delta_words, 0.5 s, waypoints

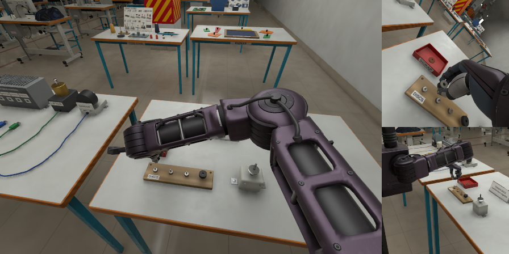R -110 441 347, 0 100 0, 9 0 100, 12, tips 12 27 105, 20 52 106, 5 51 105, -8 35 48, -18 35 44. Base. Camera 538, 0 67 74, 100 0 0

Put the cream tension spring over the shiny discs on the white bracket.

R right 110 up 33 near 15 tipaway 0 close 12t501511497i499494498m500496498r499501499l500501499 B500500500
